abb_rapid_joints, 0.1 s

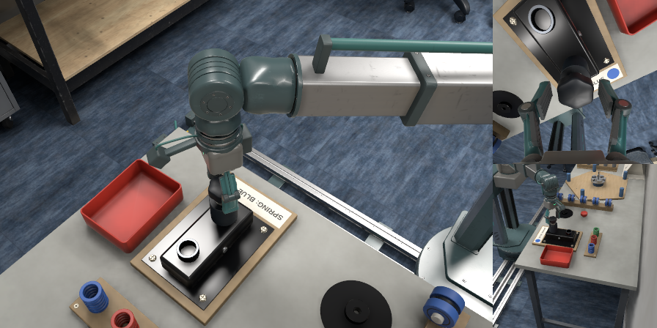R joints 46 96 142 142 0 -97 165, 566 -528 145, 0 0 -100, -51 -86 0, 64. Torso joints 558. Camera 902 -216 782, -49 -38 -78, -61 79 0
MoveAbsJ [45.7,96.5,141.7,141.7,0.1,-96.5,164.9], vmax, fine, tool0;
g_MoveTo 64.0;
Set_torso [558.3];

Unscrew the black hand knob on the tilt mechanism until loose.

MoveAbsJ [45.7,96.0,141.3,141.3,0.1,-96.0,164.9], vmax, fine, tool0;
